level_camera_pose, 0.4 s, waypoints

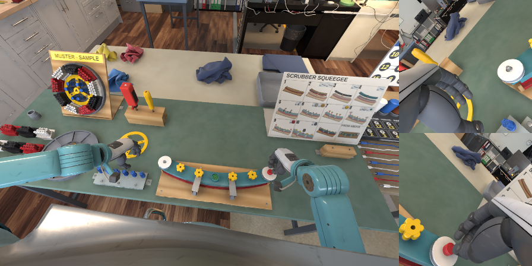R 269 560 239, 0 100 4, 3 -4 100, 4, tips 15 37 125, 24 56 126, 7 56 125. L -249 554 271, 0 100 0, -31 0 -95, 38, tips 15 -20 124, 23 -73 125, 7 -73 125. Base. Camera 681, 0 82 58, 100 0 0
R567640310500600504503496600004t500500500i500500500m500500500 L438638318500600500469500405038t500500500i500500500m500500500 B500500500

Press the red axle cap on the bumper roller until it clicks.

R567641310500600504503496600001t500509498i499493499m499494499
